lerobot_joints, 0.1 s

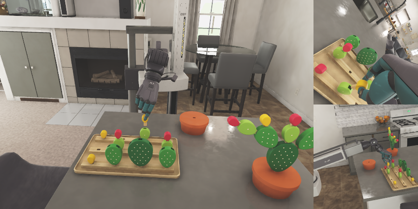R joints 8 102 124 -15 -65 -1, 739 -134 134, -5 -26 -97, 98 -18 0, 0, tips 15 35 121, 16 63 122, 7 33 70, -8 29 64, -17 31 56. Torso joints 625. Base. Camera 1416 -187 507, -89 12 -43, 13 99 2
{"j1.pos": 7.6, "j2.pos": 101.6, "j3.pos": 124.2, "j4.pos": -15.0, "j5.pos": -64.9, "j6.pos": -0.6, "grip.pos": 0, "thumb_x.pos": 15.0, "thumb_y.pos": 34.7, "thumb_z.pos": 121.4, "index_x.pos": 16.2, "index_y.pos": 62.7, "index_z.pos": 122.2, "middle_x.pos": 7.0, "middle_y.pos": 32.7, "middle_z.pos": 70.1, "ring_x.pos": -8.1, "ring_y.pos": 28.9, "ring_z.pos": 64.1, "little_x.pos": -16.9, "little_y.pos": 30.8, "little_z.pos": 56.0, "t1.pos": 624.9, "forward.pos": 0.0, "left.pos": 0.0, "turn_left.pos": 0.0}

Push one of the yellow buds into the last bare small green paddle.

{"j1.pos": 7.4, "j2.pos": 101.3, "j3.pos": 120.4, "j4.pos": -15.8, "j5.pos": -63.9, "j6.pos": 0.1, "grip.pos": 0, "thumb_x.pos": 16.9, "thumb_y.pos": 47.2, "thumb_z.pos": 116.9, "index_x.pos": 17.4, "index_y.pos": 50.4, "index_z.pos": 119.5, "middle_x.pos": 7.0, "middle_y.pos": 32.8, "middle_z.pos": 70.1, "ring_x.pos": -8.6, "ring_y.pos": 29.3, "ring_z.pos": 62.8, "little_x.pos": -16.3, "little_y.pos": 30.7, "little_z.pos": 56.7, "t1.pos": 624.9, "forward.pos": 0.0, "left.pos": -0.1, "turn_left.pos": 0.0}
